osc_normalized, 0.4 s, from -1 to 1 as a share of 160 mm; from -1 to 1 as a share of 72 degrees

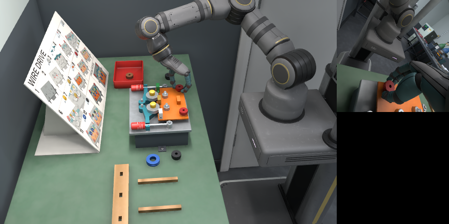R 399 -43 924, 0 0 -100, -82 57 0, 21, tips 13 21 105, 20 55 106, 6 54 106. Base. Camera 507 832 1583, -6 -75 -66, -100 8 0

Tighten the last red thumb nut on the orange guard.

[0.000, 0.001, -0.004, 0.000, -0.003, -0.650, 0.93, 0.013, 0.119, -0.047, -0.008, -0.060, -0.026, -0.004, -0.056, -0.023, 0.000, 0.000, 0.000]
